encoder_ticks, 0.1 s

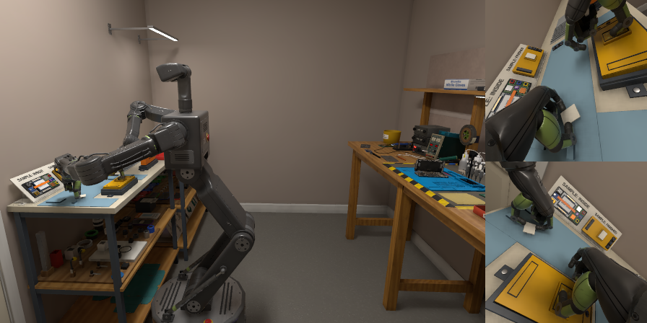R joints 104 14 -117 121 -128 77 -62, 411 -7 42, 2 0 -100, 100 -2 2, 32, tips 15 15 108, 15 80 109, 6 43 74, -10 40 66, -21 39 59. L joints 69 45 -79 92 91 -52 -25, 511 136 4, -1 0 -100, -43 91 0, 15, tips 17 -26 107, 17 -66 108, 6 -45 63, -10 -43 56, -22 -42 51. Torso joints 429. Base. Camera -300 1425 518, 4 -97 -25, -100 -4 -1
3227,2208,714,3425,588,2928,1347,32,15,15,108,15,80,109,6,43,74,-10,40,66,-21,39,59,2838,2563,1145,3089,3078,1456,1764,15,17,-26,107,17,-66,108,6,-45,63,-10,-43,56,-22,-42,51,429,0,0,2048

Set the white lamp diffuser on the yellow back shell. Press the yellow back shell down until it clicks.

3217,2202,701,3426,567,2934,1363,41,22,6,112,15,80,110,6,43,74,-10,40,66,-21,39,59,2838,2562,1145,3088,3079,1455,1763,0,17,-31,104,18,-59,105,6,-44,63,-10,-43,55,-21,-41,51,428,0,0,2048
